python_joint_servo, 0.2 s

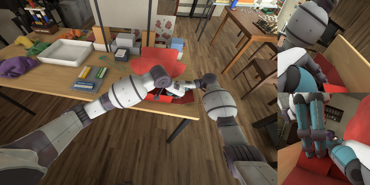R joints 55 23 -20 69 97 -91 -71, 694 -128 -10, -24 48 -84, 8 87 48, 35, tips 73 128 91, 37 178 119, 6 190 126. L joints 61 21 -53 109 43 -69 -33, 644 -117 58, 39 2 -92, -4 100 1, 4, tips 19 -48 153, 30 -70 155, 6 -73 155. Torso joints 476. Base. Camera 188 15 630, 60 12 -79, 20 -98 0
right.servo_j([0.954, 0.403, -0.355, 1.206, 1.695, -1.591, -1.234])
right.gripper.move(0.035)
right.move_thumb(0.073, 0.128, 0.091)
right.move_index(0.037, 0.178, 0.119)
right.move_middle(0.006, 0.190, 0.126)
left.servo_j([1.064, 0.362, -0.928, 1.895, 0.757, -1.212, -0.578])
left.gripper.move(0.004)
left.move_thumb(0.019, -0.048, 0.153)
left.move_index(0.030, -0.070, 0.155)
left.move_middle(0.006, -0.073, 0.155)
torso.move(0.476)
base.move(0.000, 0.000, 0.000)

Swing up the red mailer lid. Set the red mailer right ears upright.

right.servo_j([0.952, 0.399, -0.364, 1.188, 1.682, -1.588, -1.248])
right.gripper.move(0.039)
right.move_thumb(0.076, 0.123, 0.097)
right.move_middle(0.004, 0.189, 0.128)
left.servo_j([1.067, 0.360, -0.927, 1.890, 0.760, -1.212, -0.580])
left.gripper.move(0.016)
left.move_thumb(0.021, -0.042, 0.153)
left.move_index(0.030, -0.078, 0.154)
left.move_middle(0.006, -0.078, 0.154)
torso.move(0.475)
